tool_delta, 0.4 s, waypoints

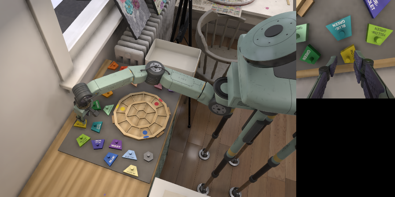R -312 1077 644, -17 98 10, -50 1 -87, 38. Base. Camera 1172, 1 82 58, 100 -2 0

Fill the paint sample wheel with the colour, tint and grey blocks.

R471506531500497503500 B500500500
